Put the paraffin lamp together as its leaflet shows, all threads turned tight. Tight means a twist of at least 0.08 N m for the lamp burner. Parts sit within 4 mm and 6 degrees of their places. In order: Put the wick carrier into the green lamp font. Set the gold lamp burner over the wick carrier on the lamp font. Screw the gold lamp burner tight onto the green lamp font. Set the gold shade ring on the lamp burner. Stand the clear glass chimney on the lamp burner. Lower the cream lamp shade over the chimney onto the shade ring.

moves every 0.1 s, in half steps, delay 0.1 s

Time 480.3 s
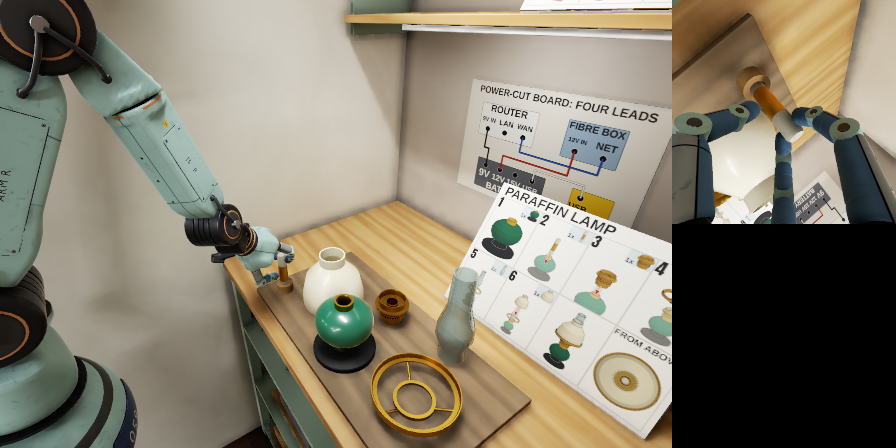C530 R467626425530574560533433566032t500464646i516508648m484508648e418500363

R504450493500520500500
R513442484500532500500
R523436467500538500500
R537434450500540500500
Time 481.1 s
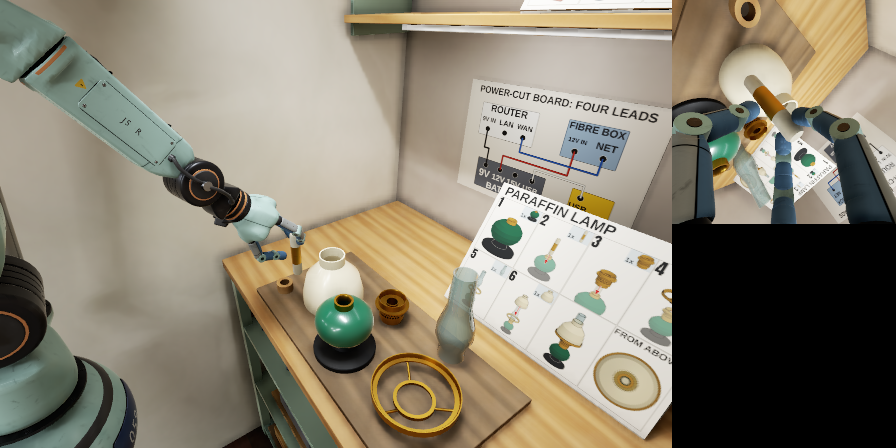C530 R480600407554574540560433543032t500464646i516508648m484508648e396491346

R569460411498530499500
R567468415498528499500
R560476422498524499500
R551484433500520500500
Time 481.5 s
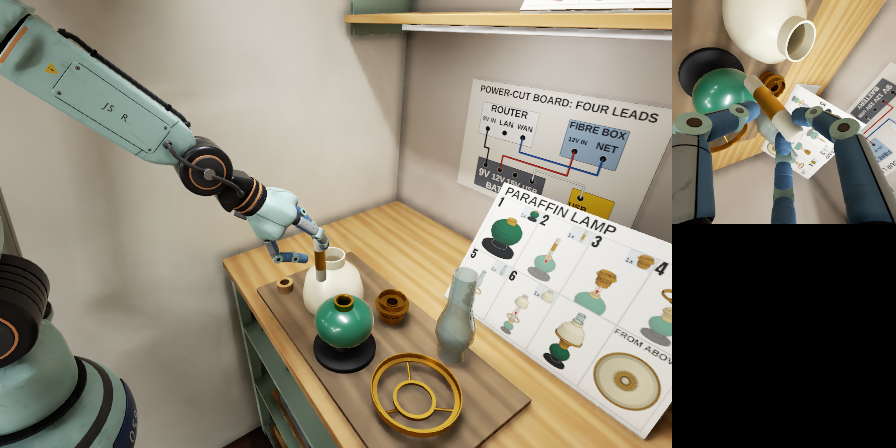C530 R494592390561574528568433530032t500464646i516508648m484508648e394491345

R538496448500516500500
R526506464500510500500
R513510480
R507510490498502499500
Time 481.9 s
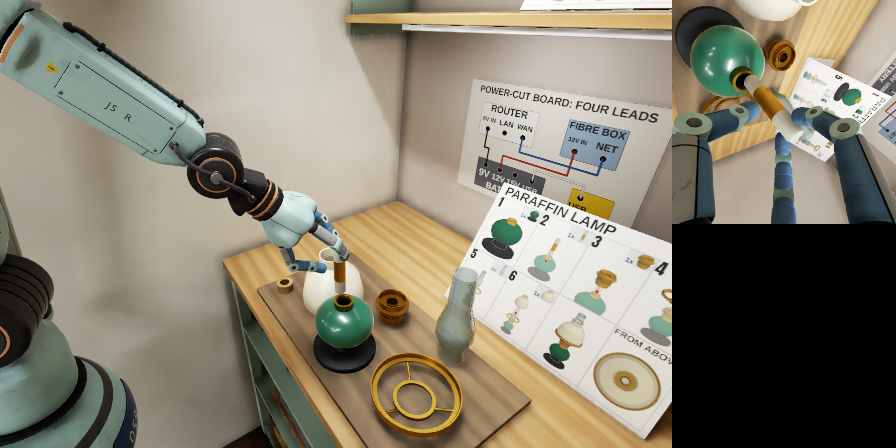C530 R501592381564574521571433523032t500464646i516508648m484508648e396491346

hold
hold
hold
hold
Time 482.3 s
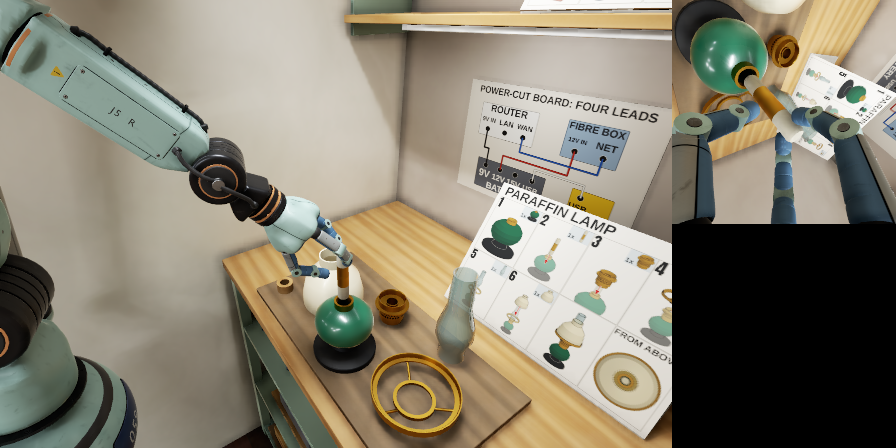C530 R501593380564574521570433523032t500464646i516508648m484508648e397491346

R500502500
R501506498
R503506499
R503506499
R501506498
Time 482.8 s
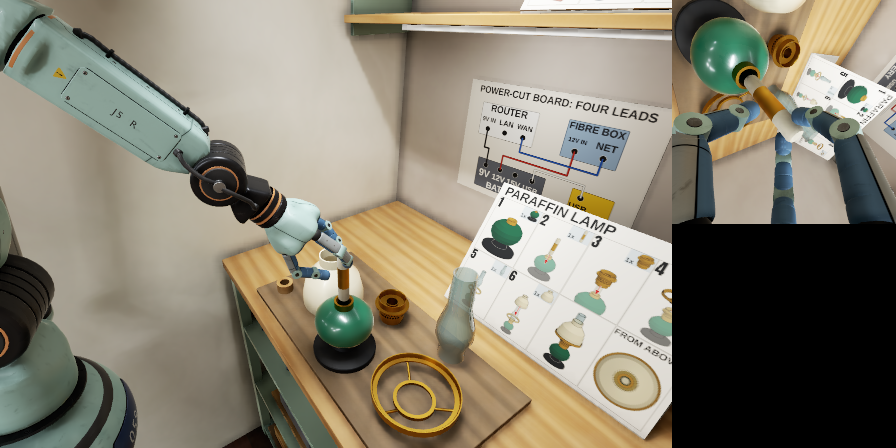C530 R502594380564574521570433523032t500464646i516508648m484508648e398491347

R500508500
R500508500
R500506500
R500508500
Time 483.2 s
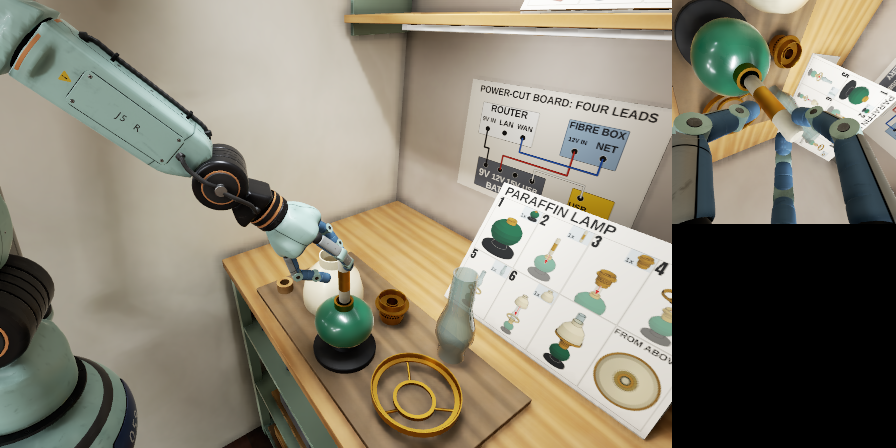C530 R502596380564574520570433523032t500464646i516508648m484508648e399492347

R498510499
R500510500
R500510500
R500512500
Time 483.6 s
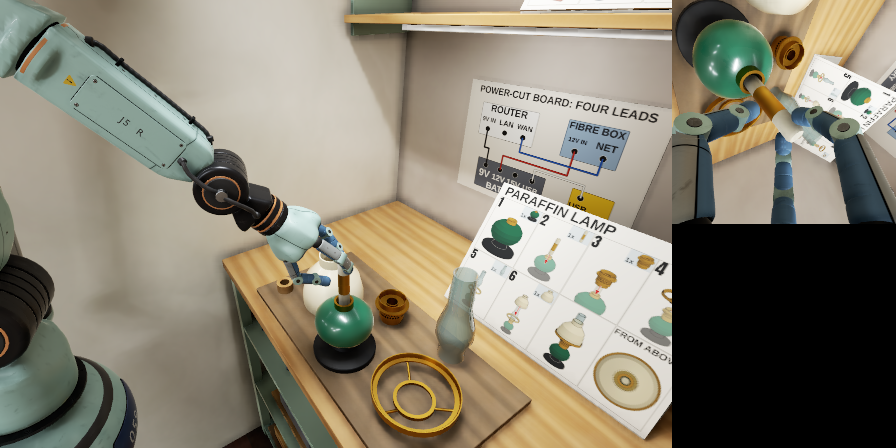C530 R502598380564574520570433523032t500464646i516508648m484508648e401492347

R500512500
R500510500
R500510500
R500510500
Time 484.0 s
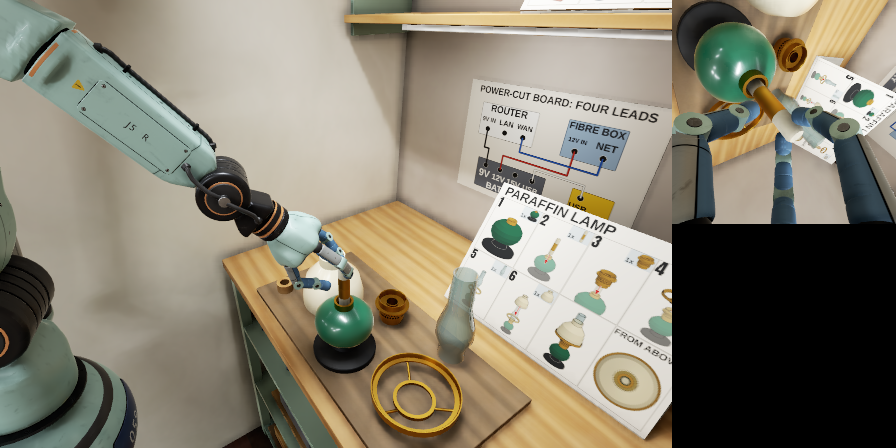C530 R502600380564574520570433523032t500464646i516508648m484508648e402492348

R500510500
R500512500
R500512500
R500512500
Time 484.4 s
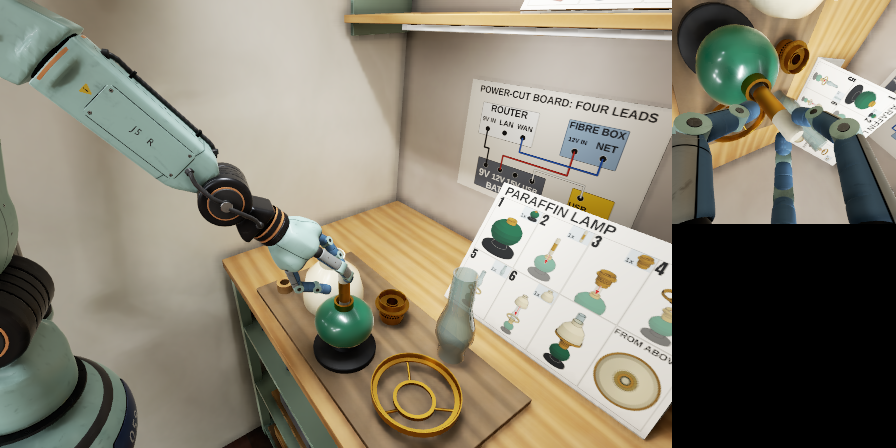C530 R502603380564574521570433523032t500464646i516508648m484508648e404493349

R500510500
R500510500
R500512500
R500512500
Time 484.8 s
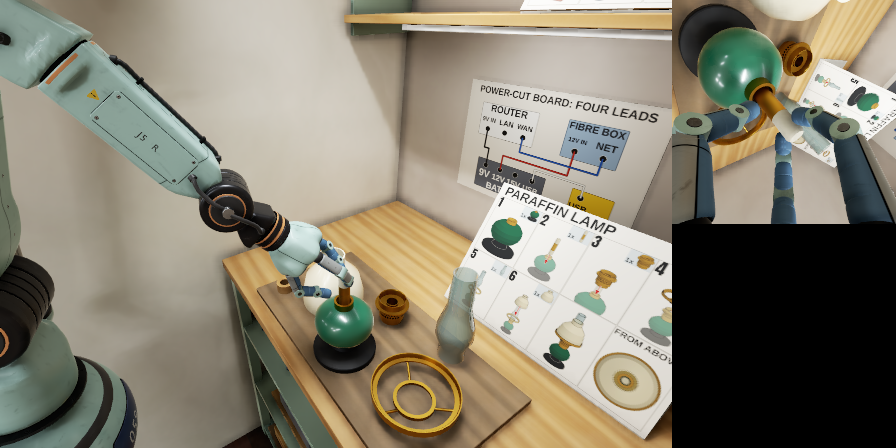C530 R502605380564574521570433523032t500464646i516508648m484508648e406493349

R500510500
R500510500
R500510500
R500510500
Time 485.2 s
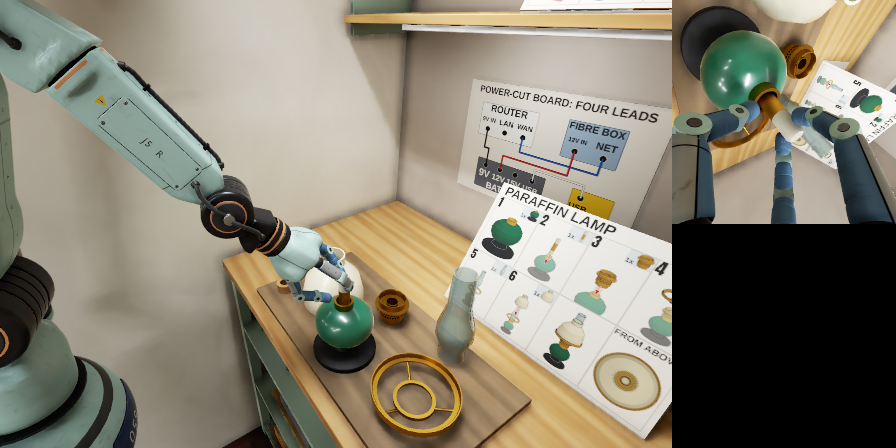C530 R502607380564574521570433523032t500464646i516508648m484508648e408494350

R500512500
R500512500
R500510500
R500508500
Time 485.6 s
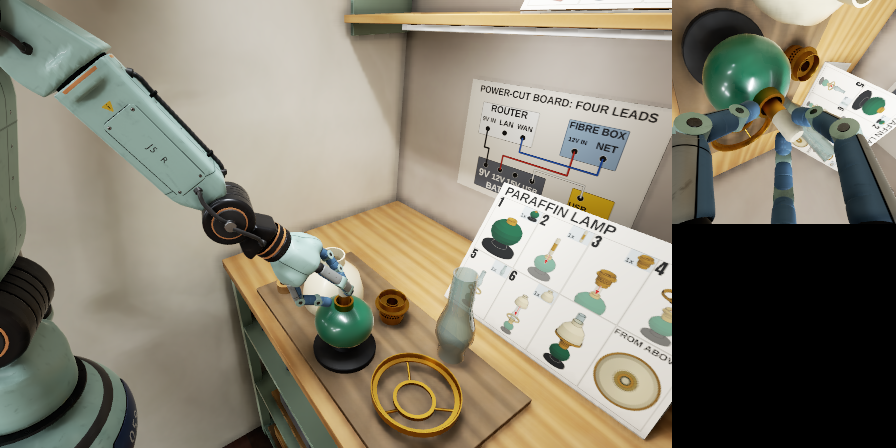C530 R502610380564574521570433523032t500464646i516508648m484508648e410495351

R500508500
R500506500
R500506500
hold
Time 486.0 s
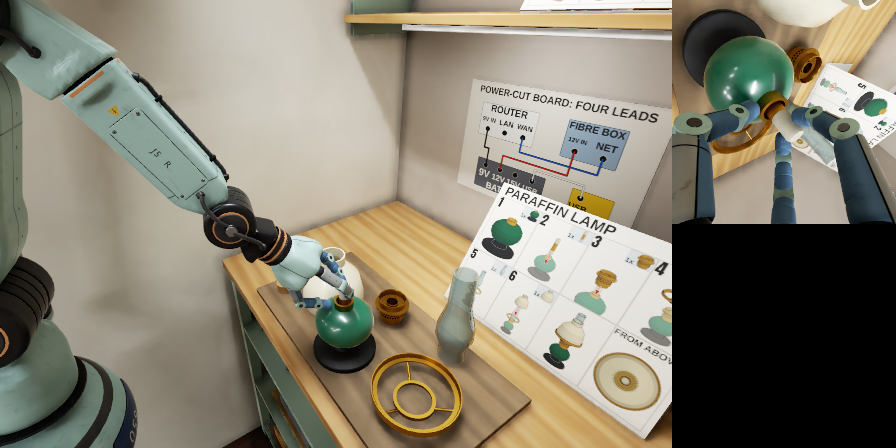C530 R502611380564574521570433523032t500464646i516508648m484508648e412495351

R500500500
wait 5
Ri497499499m503499499
R498500499i499500499m501500499
Ri500501500m500501500
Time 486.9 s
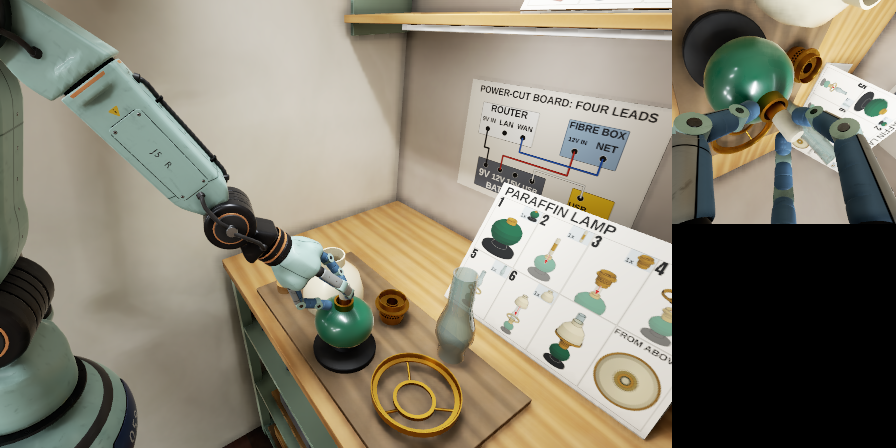C530 R502611380564574521570433523033t500464646i517509648m483509648e412495351

R500500500502500501500t500497500i501501500m499501500
R500498500t500495500i503502500m497502500
R498488499t500488501i515509499m485509499
R495474497499500502500t500493500i517510498m483510498
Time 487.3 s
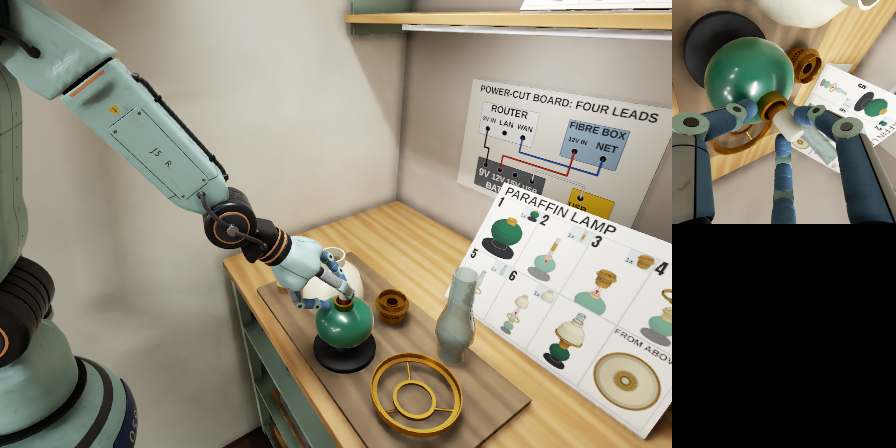C530 R502610380563574521571433523045t500458646i522512648m478512648e411495351

R493450496498502503500t500499500i512508499m488508499
R498430496497504508500t500506500
R513428509497502515500t500507500i501501500m499501500
R531438522496500521500
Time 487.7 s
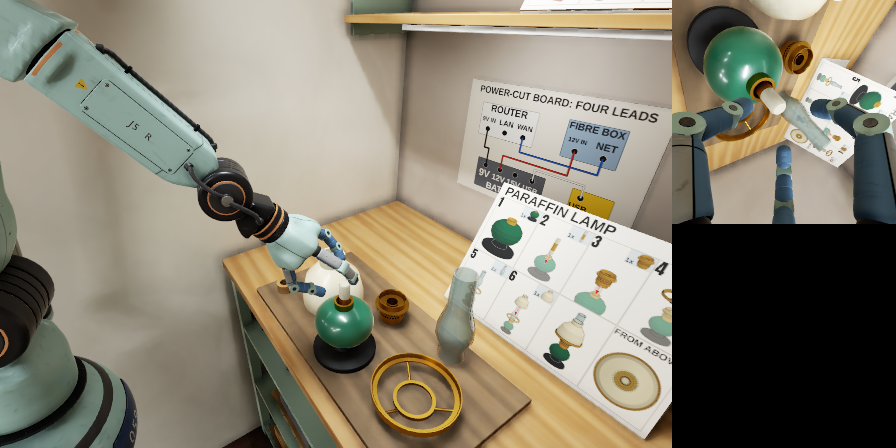C530 R502597380559578519575438523062t500460647i533519647m467519647e401492348

R552462538494500527500
R570484550494502532500
R576508556493502533500
R574526555492502535500
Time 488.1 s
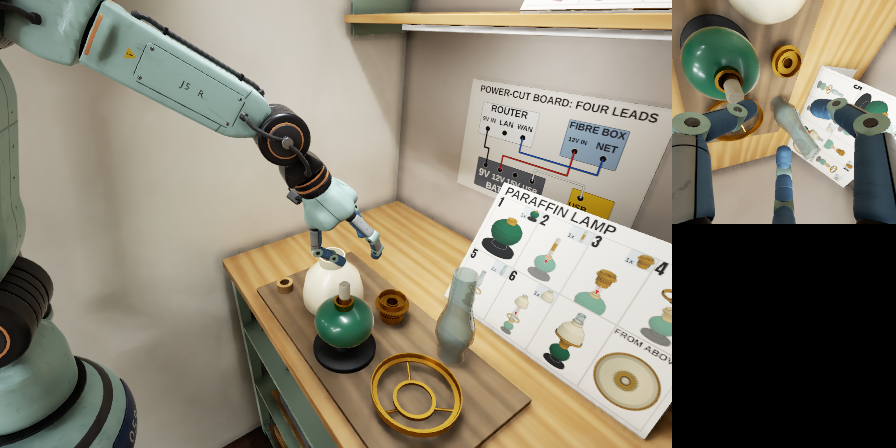C530 R515593390539591514588458524061t500462646i533519647m467519647e417497354

R568544549491504537500
R563562546491504537500
R554584537489506536500
R541598529488506533500
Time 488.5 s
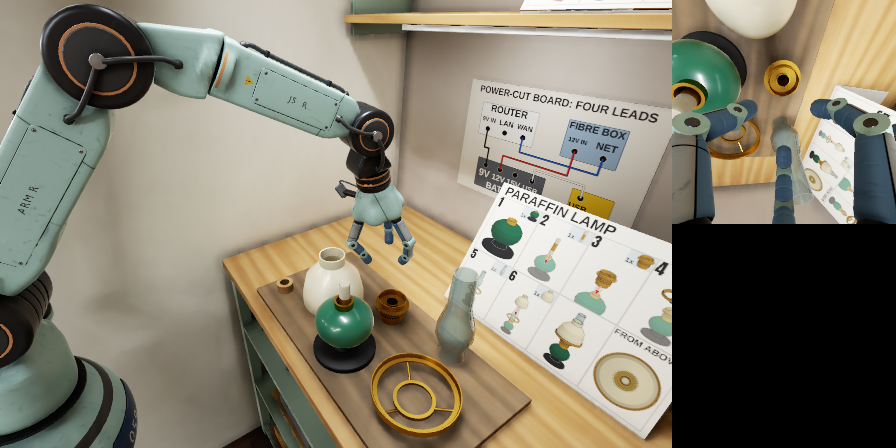C530 R527607399513599505596487523061t500462646i533519647m467519647e443515365

R524596518491504525500
R512582508494502513500
R503560502
R502534501
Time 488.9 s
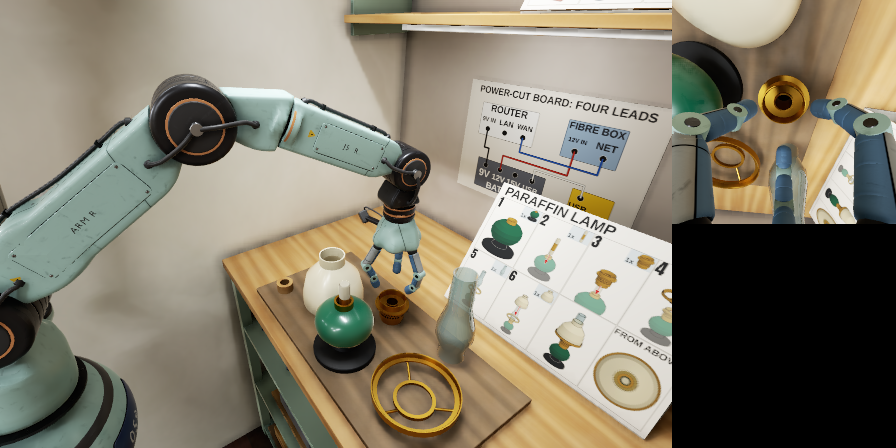C530 R530625401500600499598500522061t500462646i533519647m467519647e455531371

R500516500
R500504500
hold
hold
R500506500t500494500i505503500m495503500
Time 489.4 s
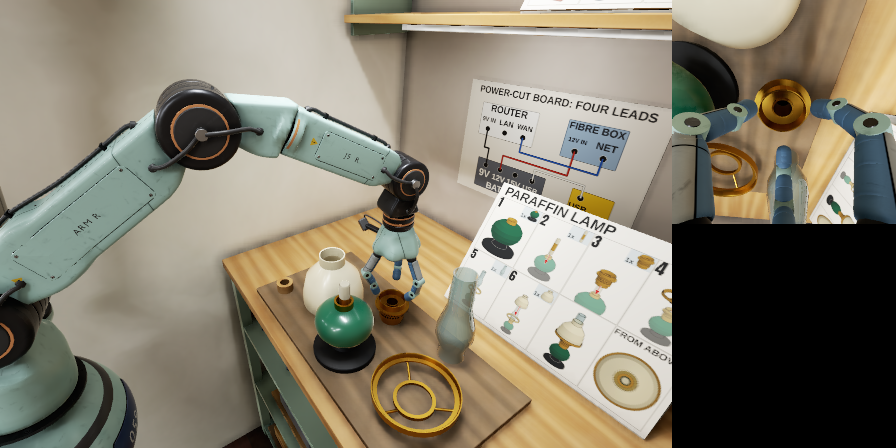C530 R530627401500600500598500522061t500462646i533519647m467519647e455531371

R500514500502502501500t500493500i506503500m494503500
R500526500
R500534500
R500530500m499501500
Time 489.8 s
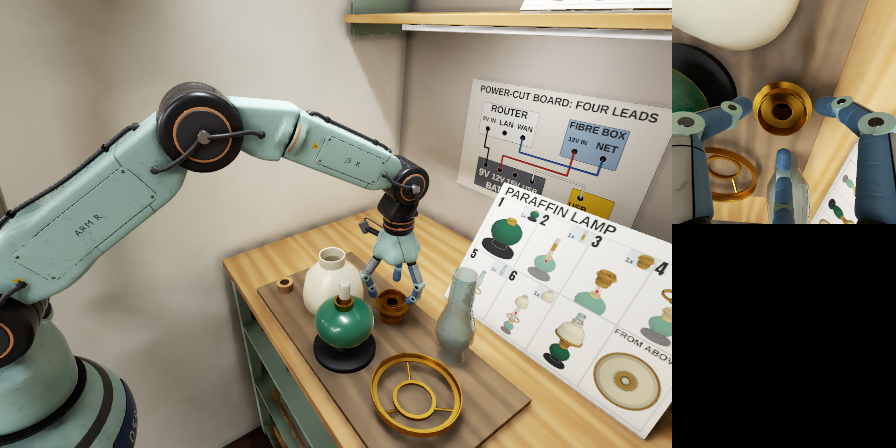C530 R530631401500600500598500521073t500455646i538522647m461522647e457533371

R500520500
hold
R500502500
hold
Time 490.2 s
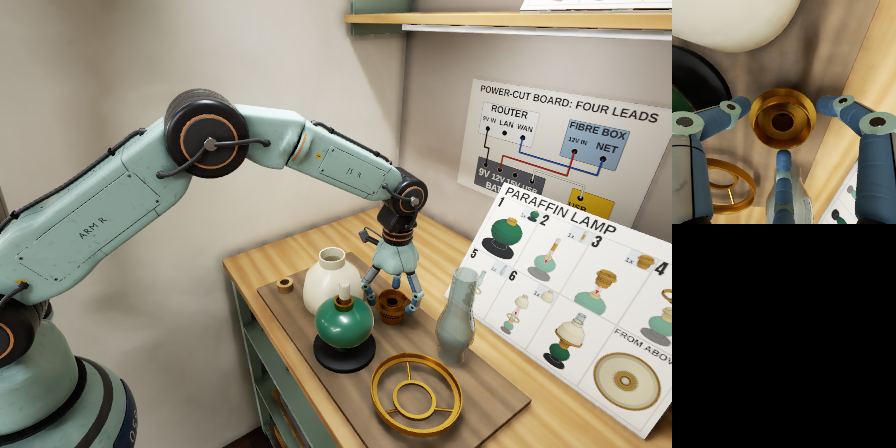C530 R530635401500600500598500521074t500455646i539522647m461522647e457534372

hold
Rt500512500i489494500m510494500
hold
Rt500512500i489494500m511494500
Rt500501499i498499499m502499499
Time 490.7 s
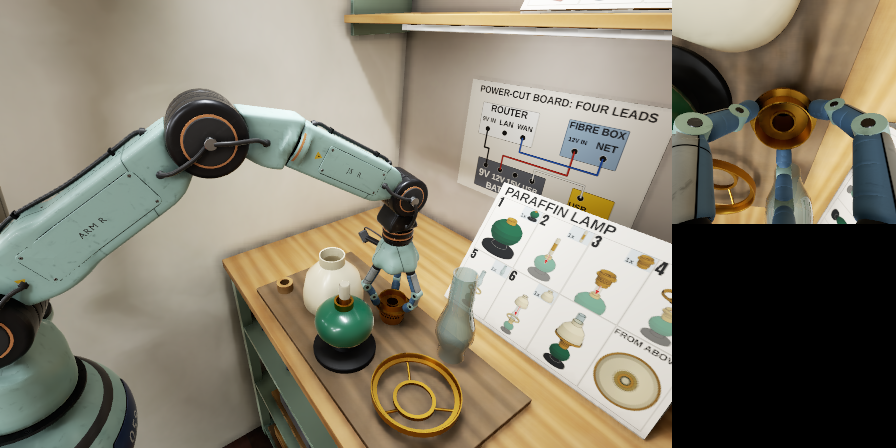C530 R530635401500600500598500521056t500465647i530517647m468519647e457534372

Rt500506498i492496497m509494497
Rt500513495i484491493m517489493
Rt500516495i481489492m521487492
Rm520488492
R500494500
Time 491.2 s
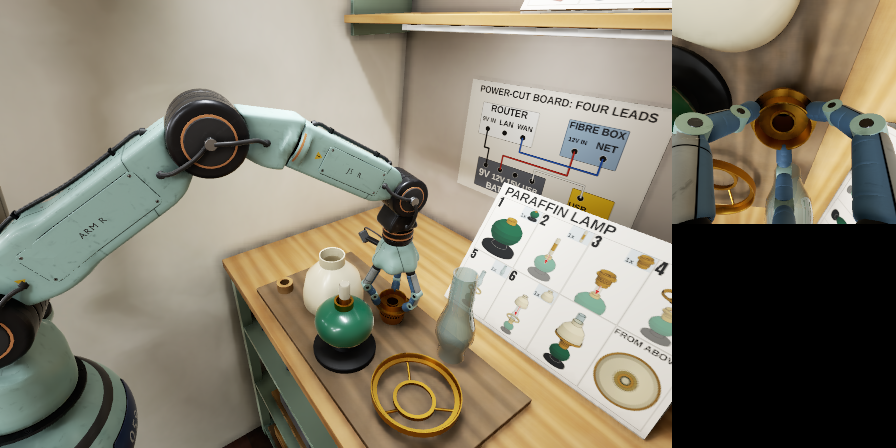C530 R530635401500600500598500521053t500465646i529516646m469518646e457534372

R500486500
R500470500500496500500
R498452499500490500500
R497436498500474500500
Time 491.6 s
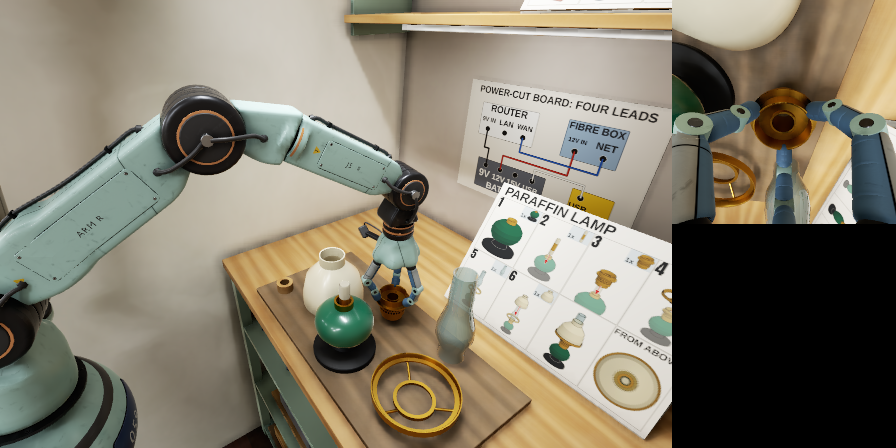C530 R530629401500600500597500524053t500465646i529516646m469518646e456532371

R493428496500454500500
R490426493498438499500
R488430492498426499500m519487492
R485434490500420500500
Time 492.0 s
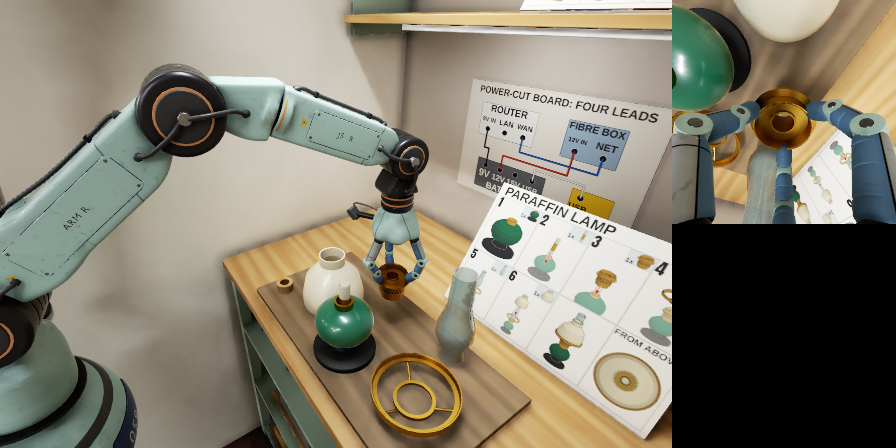C530 R529615400501600500582500558053t500465646i529516646m469518646e452526369

R481436485499418502500
R477440480499418502500
R472442477500418500500
R467446474500418500500
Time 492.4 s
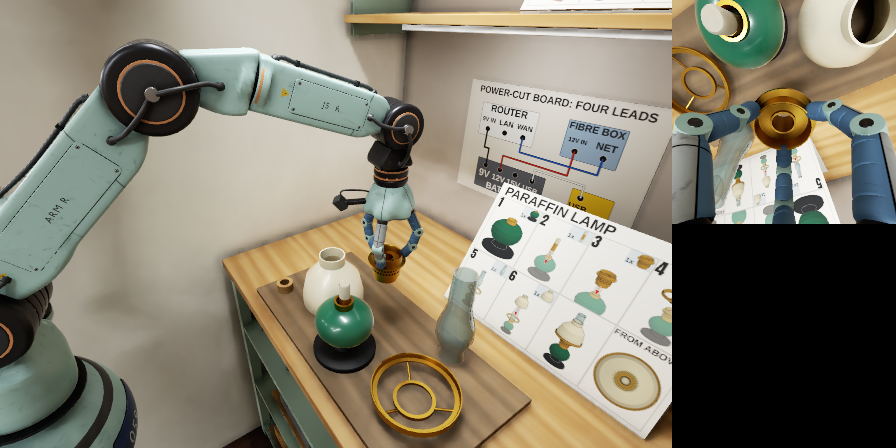C530 R524600396501600500526500597053t500465646i529516646m469518646e444516365

R460450470497418501500
R455458466497420501500
R453464465499422502500
R450472463499430502500t500516495i482491493m518486492
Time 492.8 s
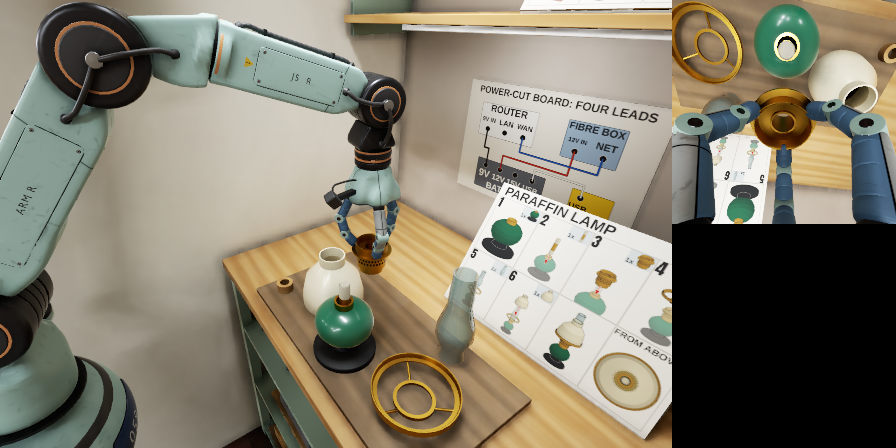C530 R514590389501600499466501594053t500465646i529516646m469518646e434507360

R450484463500446500500
R457498467500464500500
R469516475499480502500
R481528485499490502500
